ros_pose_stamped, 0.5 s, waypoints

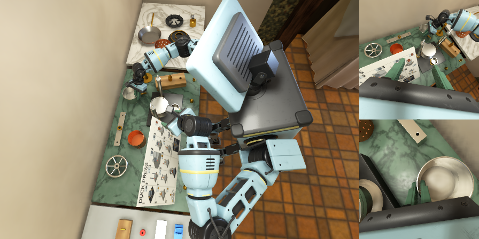R 643 -272 811, 26 38 -89, 83 -56 0, 9. L 411 42 1143, 44 -49 -75, -75 -66 0, 70. Base. Camera 390 316 1801, -3 -37 -93, -100 8 0
right_pose: {position: {x: 0.6428, y: -0.2722, z: 0.8110}, orientation: {x: -0.858, y: -0.457, z: -0.207, w: 0.110}}
right_gripper: {position: 0.0093}
left_pose: {position: {x: 0.4108, y: 0.0418, z: 1.1434}, orientation: {x: 0.853, y: -0.384, z: 0.324, w: 0.143}}
left_gripper: {position: 0.0704}
base: {forward: 0.0000, left: 0.0000, turn_left: 0.000}

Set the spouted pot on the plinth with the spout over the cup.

right_pose: {position: {x: 0.6427, y: -0.2714, z: 0.8205}, orientation: {x: -0.858, y: -0.457, z: -0.207, w: 0.110}}
right_gripper: {position: 0.0000}
left_pose: {position: {x: 0.4110, y: 0.0418, z: 1.1432}, orientation: {x: 0.853, y: -0.384, z: 0.324, w: 0.143}}
left_gripper: {position: 0.0710}
base: {forward: -0.0001, left: -0.0001, turn_left: 0.000}
